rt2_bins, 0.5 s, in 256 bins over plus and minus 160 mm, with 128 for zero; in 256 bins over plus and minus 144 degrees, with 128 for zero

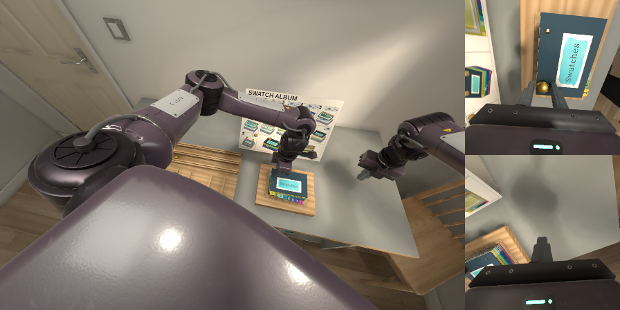R 627 -175 160, 0 0 -100, 12 -99 0, 0. L 485 93 104, 0 1 -100, -89 -45 0, 33. Base. Head 39 58. Camera 112 43 752, 41 33 -85, 62 -78 0

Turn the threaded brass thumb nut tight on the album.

0 128 128 128 128 128 128 255 128 128 128 128 128 181 177 128 128 128 128 128
